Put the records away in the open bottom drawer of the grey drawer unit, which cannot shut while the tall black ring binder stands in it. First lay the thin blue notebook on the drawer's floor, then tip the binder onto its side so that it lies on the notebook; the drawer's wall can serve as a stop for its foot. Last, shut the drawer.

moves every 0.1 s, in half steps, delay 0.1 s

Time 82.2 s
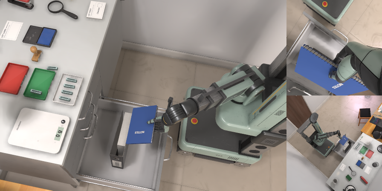C563 R532831374422560515559580488007t514533624i521554626m503555625r488555621e575785378

R500556502e502558500
R500548502e500552500
R500546502e502548502
R500546502e502550500
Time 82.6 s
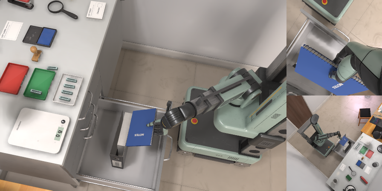C563 R532842374422560515559580488007t514533624i521554626m503555625r488555621e575796378

R500552502e502554500
R500546502t505539479i498474487e500550500
R500544502e500548500
R500544500e502546500
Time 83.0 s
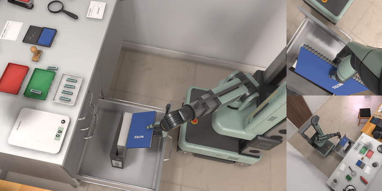C563 R532850374422560515559580488007t515533624i521554626m503555625r488555621e576805378

R500542500e502546498
R500536500e498542500
R500528502
R500518502e500522502
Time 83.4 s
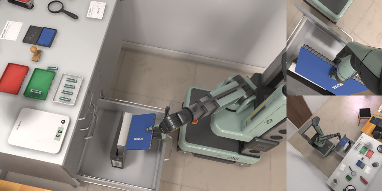C563 R532858374422560515559580488007t515533624i521554626m503555625r488555621e575812378

hold
hold
hold
hold
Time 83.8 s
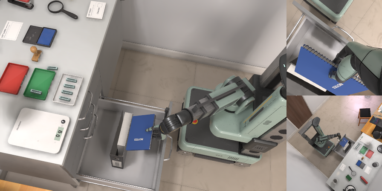C563 R532859374422560515559580488007t515533624i521554626m503555625r488555621e575813378

R498524500501500496500
R496552501500500490500
R493590504500502482500
R491614504501502477500
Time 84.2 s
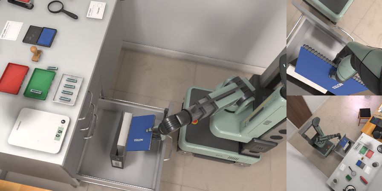C563 R532865374424563515562578489007t515533624i521554626m503555625r488555621e573818378

R489630504502502473500
R490634502502502473500
R490636502501502475500
R491638504500500482500
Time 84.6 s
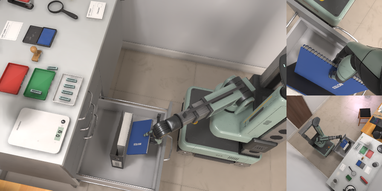C563 R530887374435574517573567489007t515533624i521554626m503555625r488555621e563835377

R491638504497500486500
R493636504498500490500
R492630502
R490622502499500496500
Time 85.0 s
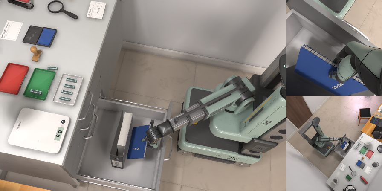C563 R529909375441579517578562488007t515533624i521554626m503555625r488555621e559850377

R488606503
R487592505498500502500
R484578503499500506500
R478566505500500510500
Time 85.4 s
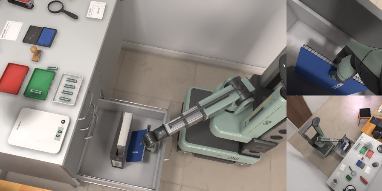C563 R527930375441579517579561488007t515533624i521554626m503555625r488555621e556869377

R466552505503500514500
R455538510504500518500
R447530509504500520500
R445526510502498520500
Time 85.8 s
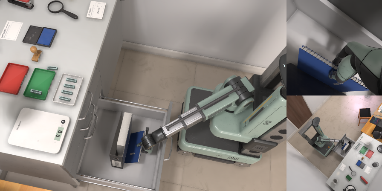C563 R521939376436574518574567489007t514532624i521554626m503554624r488555621e553877377

R445526510502498520500t505540479m502492497r500499500
R453524510502500518500
R465522508503500514500
R477516505
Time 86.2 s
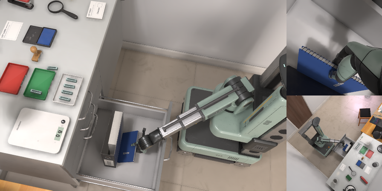C563 R512944378428567519566574490007t514533624i521554626m505555625r488556622e550882378

R486508503501500504500i498474486m500493497r500497499
hold
hold
hold
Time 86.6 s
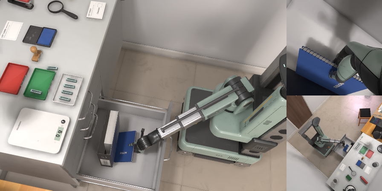C563 R509945378426565519565576491007t514533624i521554626m505556625r487556622e549883378

R502508502498500498500t504531486i499479490m500494497r500498499
R504516501497500497500t501511497i500493497m500498499r500499500
R506524501495500495500t500499500i501500500m500501500r500501500
R504526499495498495500i501500500
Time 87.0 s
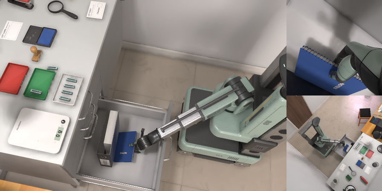C563 R510947378427566519565575490008t514533624i520556626m505557626r487557622e549884378

R502524500494498493500t500499500i500500499r500500499
R500520500t500499500m500500499r500500499
R498516500497500495500t500497499i500502499m500502499r500502500
R497512503495500495500t501495499i499507499m500507499r500506500
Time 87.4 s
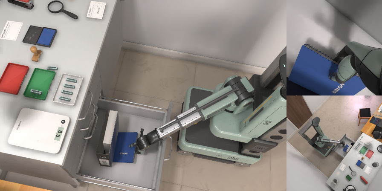C563 R511951378429569516568573489012t514531624i521558626m505558625r487559622e548887379

R495510503495500495500t501492500i499512499m499511500r501507499
R495510503495498495500t501492501i499515499m499515500r501514499
R495508503496498491500t500491501i500517499m499513500r501513498
R494506501495500487500t500491500i500517498m499510500r501516498
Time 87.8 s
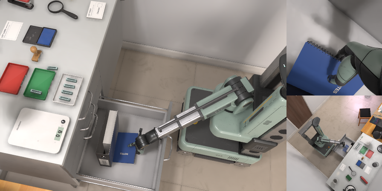C563 R510954379431572514570570487038t515522624i520575625m505574625r488573621e546889381

R492504502496500480500t500490500i500516498m500508500r500511500
R490502502495500477500t500489500i500514498m500508500r500508501
R494500501495500477500t500488500i501513499m500510500r499506501
R500498500496500480500t500488500i501507501m500511500r499509501
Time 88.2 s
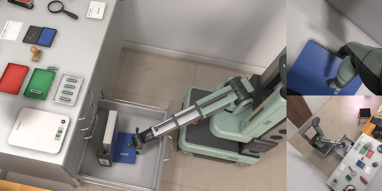C563 R509955379439579512577562485061t514511624i520592623m504582625r488585621e541889382

R510496498t501488500i501503502m500511500r500511500
R518494498499500494500t501489500i500502502m500511500r500513499
R524492497t500489500i500504502m500511500r500513499
R524492497t500492499i500502502m500509500r500512499
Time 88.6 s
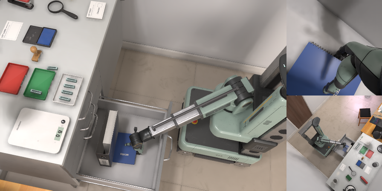C563 R511954378445583511581556485090t515495624i521600625m504599625r487602621e538888382

R525492494i500503501m500506500r500506500
R523492495t500499500m500503500r500499501
R518486496m500501500r500496501
R510474500r500496501
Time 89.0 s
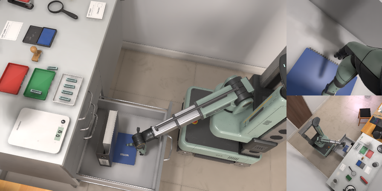C563 R515953377445583511581556484096t515490624i521602626m504604625r487606621e542887381

R504450501m500499500
R502426502500500498500
R498402502499500496500
R497386503499498496500
